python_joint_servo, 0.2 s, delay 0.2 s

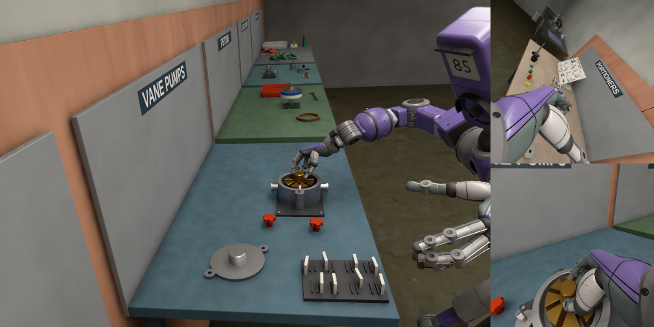R joints 84 84 -60 118 -134 46 -75, 553 -333 95, 41 49 -77, 76 -65 -1, 30, tips 14 24 124, 23 71 126, 5 68 124, -10 43 56. L joints 115 109 -38 140 -111 80 -26, 399 406 397, 95 -20 -22, -13 -95 29, 96, tips 15 12 123, 21 -106 124, 4 -106 125, -13 -107 122. Torso joints 370. Base. Camera 572 873 698, 13 -90 -42, -99 -12 -6
right.servo_j([1.469, 1.473, -1.052, 2.064, -2.331, 0.798, -1.313])
right.gripper.move(0.030)
right.move_thumb(0.014, 0.024, 0.124)
right.move_index(0.023, 0.071, 0.126)
right.move_middle(0.005, 0.068, 0.124)
right.move_ring(-0.010, 0.043, 0.056)
left.servo_j([1.999, 1.910, -0.659, 2.452, -1.943, 1.396, -0.457])
left.gripper.move(0.096)
left.move_thumb(0.015, 0.012, 0.123)
left.move_index(0.021, -0.106, 0.124)
left.move_middle(0.004, -0.106, 0.125)
left.move_ring(-0.013, -0.107, 0.122)
torso.move(0.370)
base.move(0.000, 0.000, 0.000)

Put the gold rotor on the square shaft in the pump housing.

right.servo_j([1.469, 1.466, -1.054, 2.065, -2.332, 0.809, -1.313])
right.gripper.move(0.046)
right.move_thumb(0.014, 0.017, 0.124)
right.move_index(0.023, 0.077, 0.126)
right.move_middle(0.006, 0.078, 0.126)
right.move_ring(-0.010, 0.042, 0.061)
